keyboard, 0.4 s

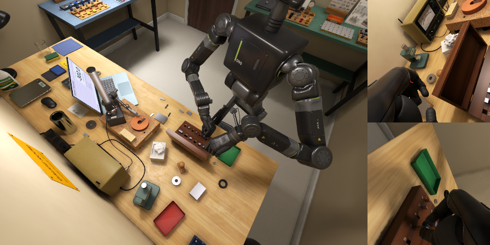R 162 894 481, -29 88 -36, 77 0 -63, 0, tips 15 38 125, 16 52 126, 6 44 66, -10 42 59, -22 41 53. L 179 751 332, 0 100 0, 96 0 27, 10, tips 17 -29 107, 18 -65 108, 7 -44 74, -10 -40 66, -22 -39 60. Base. Camera 1712, 4 84 54, 100 -4 0

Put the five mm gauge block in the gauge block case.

R> a1 f8 w1 l1 index 0 -1 -1 middle 0 1 -2 ring 0 0 -1 little 0 1 -1
